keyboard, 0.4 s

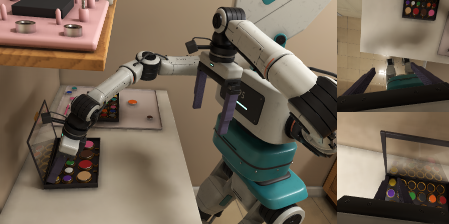R -285 647 694, -39 92 -7, -17 0 99, 30. L 157 390 699, 0 100 0, -40 0 92, 128. Base. Camera 683, 6 49 87, 99 -11 0

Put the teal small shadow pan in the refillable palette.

R> r24 w59 e4 j1
